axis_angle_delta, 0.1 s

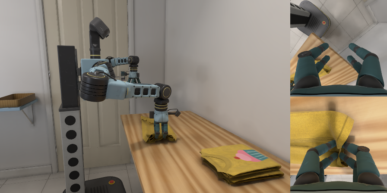R 303 -411 807, 2 9 -100, -28 -95 -9, 1, tips 18 -11 128, 19 7 127, -19 7 128, -19 -9 128. L 351 206 961, 0 0 -100, 78 62 0, 47, tips 18 32 131, 19 -32 131, -19 -32 131, -19 31 131. Base. Camera -41 -1168 1140, 33 93 -17, 94 -33 0

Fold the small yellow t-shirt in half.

right position: 0.2 0.7 2.6; rotation: 0.99 -0.13 0.00 0.4; gripper: 0.0; thumb: 0.1 1.9 -0.9; index: 0.0 -2.7 -1.8; middle: 0.0 -2.9 -1.9; ring: 0.0 2.9 -1.9
left position: 0.0 0.0 0.0; gripper: 4.8; thumb: 0.0 -0.1 0.0; index: 0.0 0.0 0.0; middle: 0.0 0.0 0.0; ring: 0.0 0.0 0.0
base: 0.0 0.0 0.0
